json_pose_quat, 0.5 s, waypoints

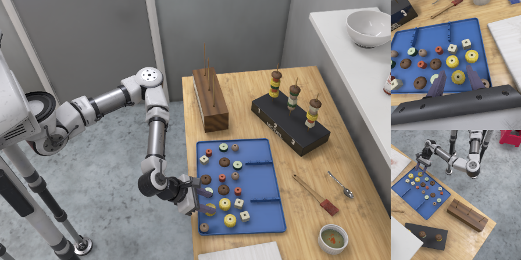R 580 -347 60, 65 -28 -71, -39 -92 0, 49. Base. Camera 277 -837 1044, 33 58 -74, 84 -54 -5
{"arm": {"position": [0.580, -0.347, 0.060], "rotation": [0.076, 0.905, -0.187, 0.375], "gripper": 0.049}, "base": [0.000, 0.000, 0.000]}

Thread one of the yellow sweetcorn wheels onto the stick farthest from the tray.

{"arm": {"position": [0.581, -0.347, 0.024], "rotation": [0.077, 0.905, -0.187, 0.375]}}
